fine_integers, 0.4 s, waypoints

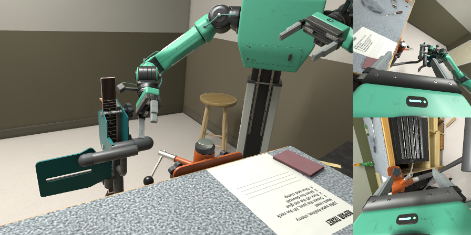R 667 -371 954, 73 30 -62, -42 -52 -75, 110. L 558 37 1235, 55 -70 -46, -62 -71 33, 110. Camera 1388 -83 1309, -89 -24 -38, -28 96 6
66706,-37052,95426,-21501,9796,-7891,11000,55768,3715,123518,21800,-5823,10981,11000

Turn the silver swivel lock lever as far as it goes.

76378,-35522,90146,-18579,11667,-3269,11000,55742,3695,123533,21779,-5828,10995,11000
